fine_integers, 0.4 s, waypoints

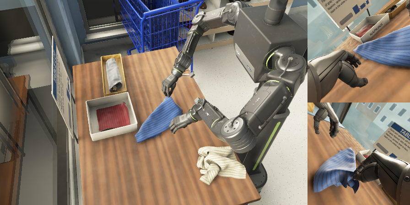R 432 -139 906, 16 20 -97, 85 47 23, 0, tips 12 30 106, 16 42 105, 2 40 106, -11 39 102, -23 40 91. L 430 70 888, 1 -14 -99, -99 10 -3, 42, tips 13 -12 104, 18 -67 105, 3 -67 105, -11 -67 102, -24 -68 92. Base. Camera 666 801 1906, -11 -67 -74, -98 19 -3
43202,-13931,90571,15573,26615,3943,0,1161,2995,10559,1612,4154,10521,152,4042,10640,-1098,3871,10220,-2289,3952,9143,43015,7005,88796,20512,-22636,1719,4237,1268,-1175,10406,1795,-6681,10511,331,-6664,10549,-1069,-6696,10207,-2355,-6843,9194,0,0,0

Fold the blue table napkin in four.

42661,-15701,87688,15203,27274,3321,0,1551,5583,9463,1641,2786,9909,384,3195,10170,-1096,3940,10217,-2281,3949,9143,42623,6067,88786,21129,-22007,1828,4285,1281,-1179,10408,1800,-6694,10512,334,-6666,10546,-1032,-6680,10172,-2350,-6857,9193,6,1,-2
